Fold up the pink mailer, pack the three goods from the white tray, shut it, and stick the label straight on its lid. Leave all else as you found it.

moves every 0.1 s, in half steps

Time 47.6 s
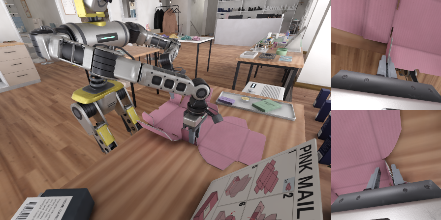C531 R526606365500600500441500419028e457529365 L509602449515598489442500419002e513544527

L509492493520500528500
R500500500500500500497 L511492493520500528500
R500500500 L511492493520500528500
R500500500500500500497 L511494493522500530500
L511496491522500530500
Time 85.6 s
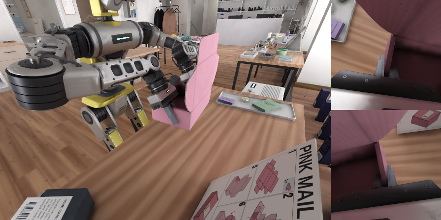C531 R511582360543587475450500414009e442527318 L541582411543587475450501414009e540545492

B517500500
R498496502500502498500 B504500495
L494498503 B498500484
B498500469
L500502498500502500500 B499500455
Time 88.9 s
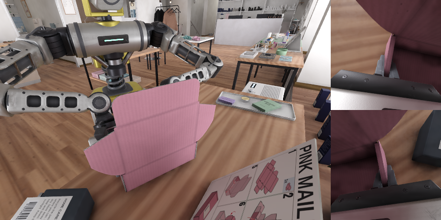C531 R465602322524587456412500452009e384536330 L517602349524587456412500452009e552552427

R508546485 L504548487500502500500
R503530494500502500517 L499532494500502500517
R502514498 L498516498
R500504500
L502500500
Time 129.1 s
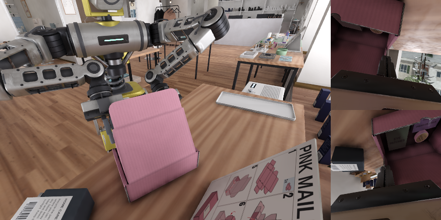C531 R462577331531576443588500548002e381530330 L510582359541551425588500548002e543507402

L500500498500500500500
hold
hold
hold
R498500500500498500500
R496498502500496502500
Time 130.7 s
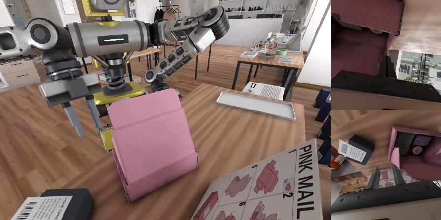C531 R453559323524594474565505576037e368518332 L510582358541552425588500548002e543507402

R523468475503462512500
R526470481503462512505
R531476488505462511500
R533480494505462511510e541484491
R534486498505462511500e543484493
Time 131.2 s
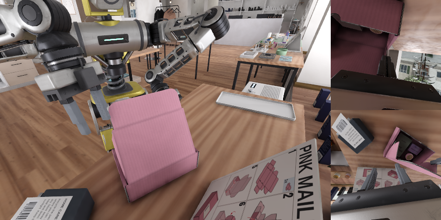C531 R461552319520597487534506594052e378514329 L510582358541552425588500548002e543507402

R534490502505462511510
R537494507505464511500
R542494511505464511509
R542498517505462511500
R545502521505462509510
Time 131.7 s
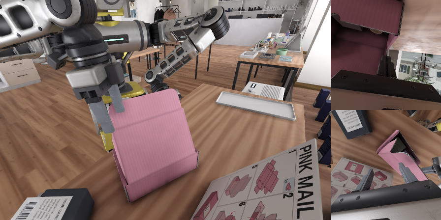C531 R472550322512599498499502600080e393511328 L510582358541552425588500548002e543507402

R547504522505464509500
R547506522505464511510
R547506524505462511500
R547504524505462511510
R547504522505464511500
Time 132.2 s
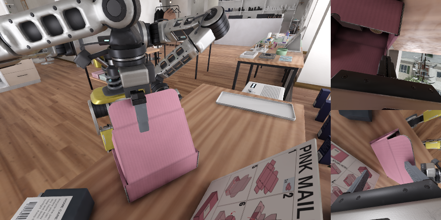C531 R484552328501600506465495594101e411511330 L510582358541552425588500548002e543507402

R545504523505464509500
R530504516503476506500
R513502506500490502500
hold
hold
hold
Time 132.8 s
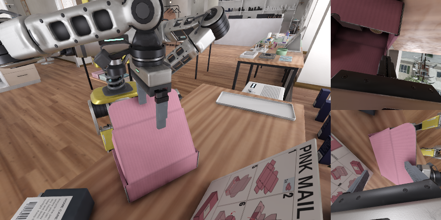C531 R490552331496600508452491587101e421510334 L510582358541552425588500548002e543507402

R492518515504498501500
R486538530507494505500
R484552532509496507500
R485558528511498505497
R488562520511500505500
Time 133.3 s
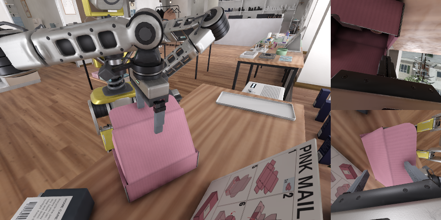C531 R487561337492599514450484585097e420516333 L510582359541552425588499548002e542507402

R491564511509500507476
R497564504509500507500
R501558496509500505500
R500540496
R500518498
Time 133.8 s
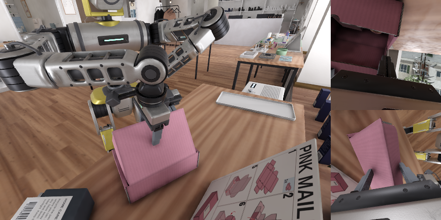C531 R486574338487596523452473583073e422523334 L510582358541552425588499548002e542507402

hold
R500506498498500500490 L498498500498500502514
R500506498500500500490
R500504502
hold
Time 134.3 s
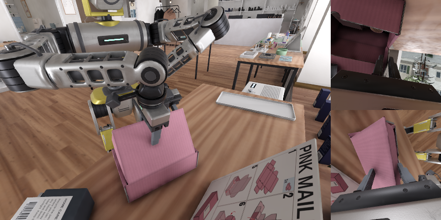C531 R486574338487597523452474584064e422523334 L510582358541552425588500548016e543507402

hold
L498502502
R500504502498500500503 L495506509502500500500
R499508504494500497500 L485522526513500506500
R495514509487500492500 L483534542526500515500
R494524513476500487497 L517530552532500518500e552488558
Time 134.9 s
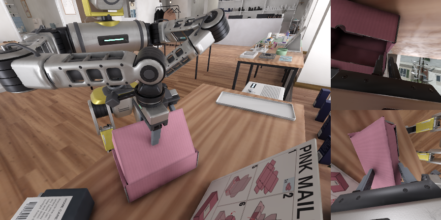C531 R486575339490598518451479585067e419523333 L507586364538560430588500548016e544509403

R490530515470500484500 L549516552530500518500e579486605
R490534517468500482500 L543506535520500512500e559498587
R490534515471500481500 Le525502537
R493524509482498488500
hold
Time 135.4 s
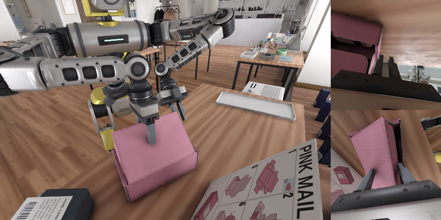C531 R483582342505600492450509586065e411524330 L514588371532573440588500548016e555508418

hold
hold
hold
R496518502489500493500 L502498504503514494500e510506519
R495530507476500487500 L505496507506528487500e521512540
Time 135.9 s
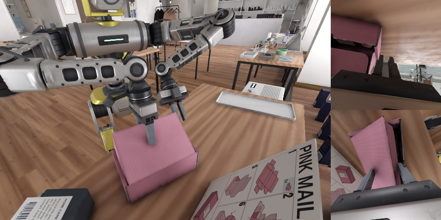C531 R483584343508599486450516585065e410525330 L515588371531573439591497542016e556508419

R493534509472500485500 L505496509508534485500e526514551
R495534509476500487509 L505496509510534485500e525514553
R493528511496502499500 L505494507510534485500e521514554
R490524515519502510513 L505494507508534483500e521514554
R490520515530502518500 L508494503508534483500e517516554
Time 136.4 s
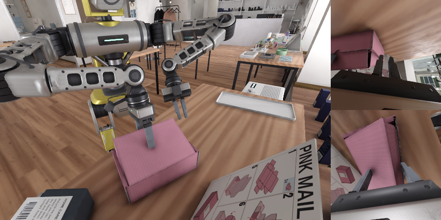C531 R482590346511598481452522585080e409527330 L516586374522574437597480511016e562512433

R492520513535500520500 L510494501510534483500e515514555
R493520509528500517500 L510494499510532483500e512512547
R497518506522500511500 L506496497508532485503e507512539
R499518504513500506500 L506496497508534485500e507510541
R498518502 L506496497508534483500e504516536
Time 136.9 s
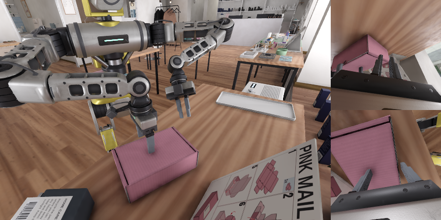C531 R481594347501600500451500587080e411531331 L518585373514577438592467479019e565515445

R498512500 L506496497510534483500e501514528
R498502500500500502500 L503498496510534483500
R498468500 L505496495508534483500
R500430500 L507496495508534485500e500488514
R500406500 L507496495510534485500e499490508
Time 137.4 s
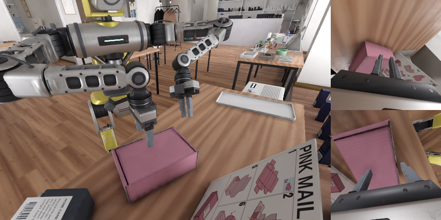C531 R481585347500600500451500587080e411528330 L519584372507580441575457450019e565515450

R500412500 L505496493510534483503
R500446500 L507496493508534483500e501492506
R500480500 L507496495508534485500e499496506
L509496495510534485500e498494500
L507496493510534483500e499486494
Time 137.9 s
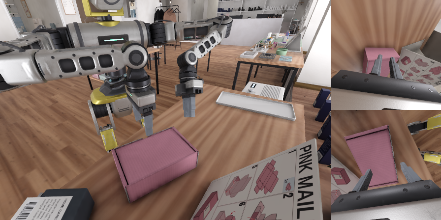C531 R480575348500600500451500587080e411521330 L521583370501585447549453426022e565513451

L507496493508534483500e497482490
L507496493508534483500e499478492
L509496493508534483500e499484492
L509498495510534483503e499496492
L509496495510532485500e499498492
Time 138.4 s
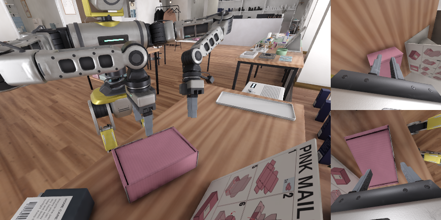C531 R480575347500600500451500587080e411521330 L524582369499589454516454412025e564509449

L509496495510532485500
L509494493508534483500
L509496493508534483500
L509496495510534483500
L509496495510534483500
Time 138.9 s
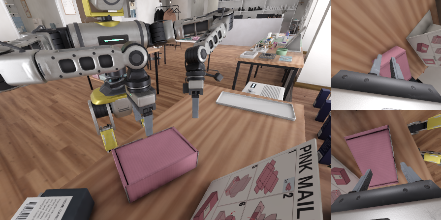C531 R481575347500600500451500587080e411521330 L526580367500592461481462409025e564506445

L509496493508534485500
L511496493508534485503
L511496495508534483500
L509496495510532483500e494480481
L509496493510532483500e491480475
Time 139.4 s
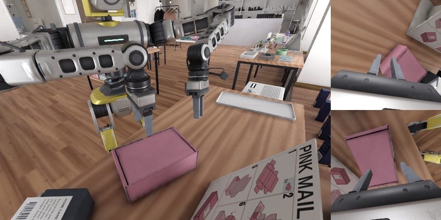C531 R480575348500600500451500587080e411521330 L529579365503595469450474417028e562502441

L511494493508534483500e492484481
L511494495508534485500
L511496495510534485500
L509496493510534483500
L511494493508532483503
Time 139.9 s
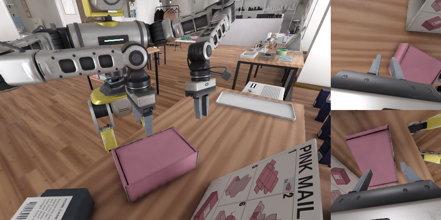C531 R480575347500600500451500587080e411522330 L531578363509596475423490436029e560499436

L511494493508532483500
L511496493508530485500
L505498495505520491500
hold
hold
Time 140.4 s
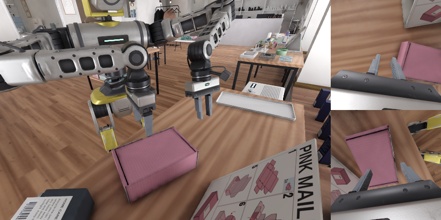C531 R480575347500600500451500587080e411521330 L533577362513597477413500451031e559498433

L500500500500500500500
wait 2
R478502487508514497497
R456506473514528496493
R445506464518534496500
R447506466517532494497e425508493
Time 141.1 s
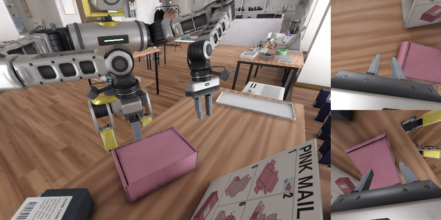C531 R473576343503600508465494594073e400524328 L533577362513597477413500451031e559498433

R448504468517532494500
R450504468519530494497
R452504468521530491500
R453502465521530491497
R454500467523528491500
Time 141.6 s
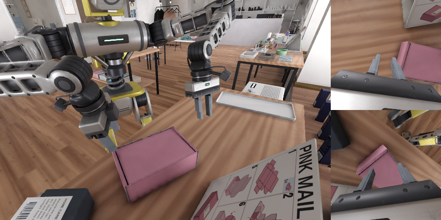C531 R461577335513597522489479597064e380527329 L533577362513597477413500451031e559498433

R454500467523526489497 L498498498500496500497
R454500467523526489500 L486496488500484502500
R456500467525526489497 L471494477503470506500
R456498467525526489500 L462494472503464508500
R456496467525526489497 L464494470503462506495
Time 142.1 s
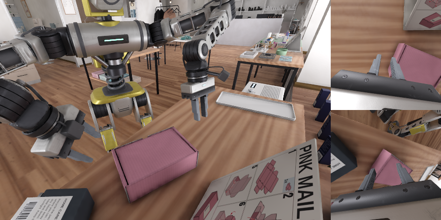C531 R448577326532587538511456589058e364529334 L528576358513597481423498436028e556496426

R456496469525524489500 L464492470501462506500e472488451
R456496469527524489497 L462492472501462508500
R456498469527524489500 L462492470501462508500
R458498469527524489497 L462494470503462508496
R458500469525524489500 L464492472503462506500
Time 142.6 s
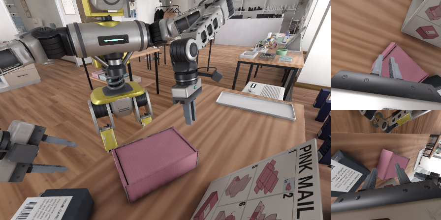C531 R436576317550572548524435572049e355531339 L518574351513598488451496413019e549495414

R456500469525524491497 L464492472501462506497
R456502469525524491500 L464492472501462508500
R458504467525526489497 L462494470501462508500
R458508467525526489500 L462492470501462508500
R456510467525526491497 L462492470501462506496
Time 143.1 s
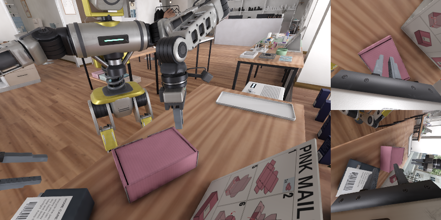C531 R424576309568554549531418548043e350534343 L508572343510599493485495401016e541495404

R458514467523526491500 L462492470501462506500
R457516465523528489496 L462494470503462508500e464498470
R459520463521530489500 L462494470503462508500
R459524463521530491497 L462492470501462506497
R459526461519530492500 L462492470501464506500
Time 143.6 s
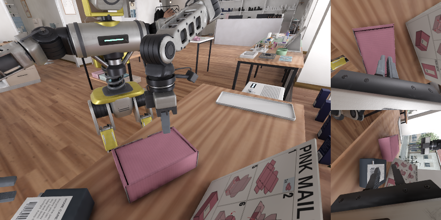C531 R413581299584538539532408521033e349538345 L498570335506600498521497402007e531496396

R459528459517530492497 L464492470501462508500
R459530459515532492500 L462492470501462508500
R461532461515530492500 L464492472501466506500
R475520475509520495500 L478496483500478504500
L493500493500492502503
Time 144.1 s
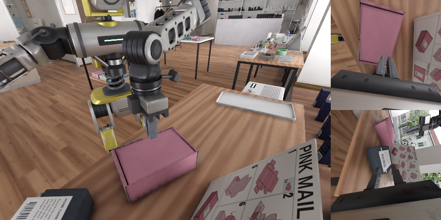C531 R403588290594527520528404500030e353544345 L489568328500600500549500413007e523498390

R500500500 L500500500500500500503
L500500502500502500497
L500500500
L500500500500500500500
L500500500
hold
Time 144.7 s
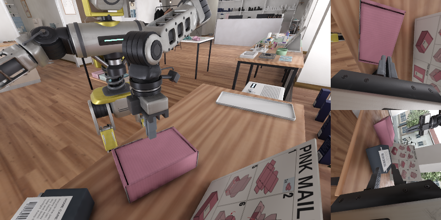C531 R403588290594527520528404500030e353544345 L489568328500600500549500413004e523498390

hold
hold
R521512504
R541522509
R556520511e500502500
R554510509500500500486
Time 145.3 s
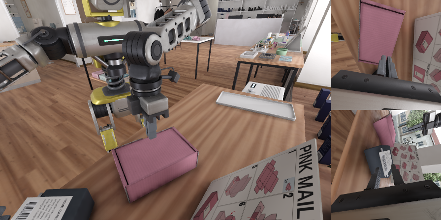C531 R411592291594527520528404500030e353545345 L489568328500600500549500413004e523498390

R535502508
R517502504
hold
hold
R500500500500500500484
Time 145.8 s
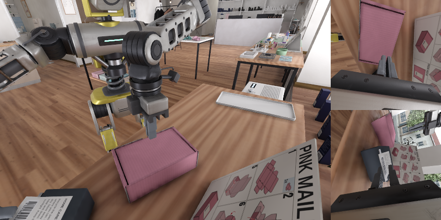C531 R415592292594527520528404500002e353545345 L489568328500600500549500413004e523498390

hold
R500498500
hold
hold
hold
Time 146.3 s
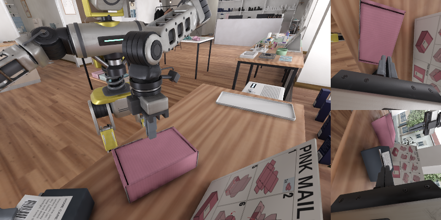C531 R415592292594527520528404500000e353545345 L489568328500600500549500413004e523498390

R500488500
R500472500
R504438503
R511414507500504500500
R534428518500514502500
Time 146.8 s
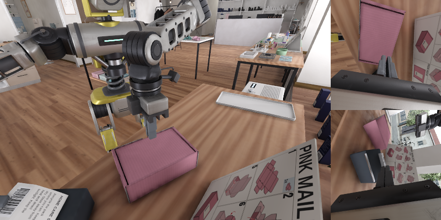C531 R417578293595528517528404500000e347539347 L489568328500600500549500413004e523498390

R557460533501526506500
R574482543501532508500
R581486548501536508500
R583490554501538506500
R582492556500538504500
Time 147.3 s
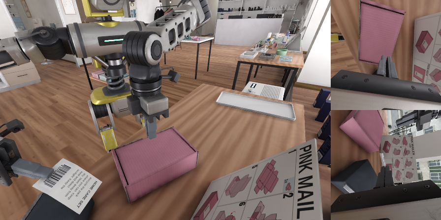C531 R437573305593534488533406489000e335529356 L489568328500600500549500413004e523498390

R582494558500536500500
R582492560497538494500
R581496565495538491500
R577500569493536491500
R571506570493536491500
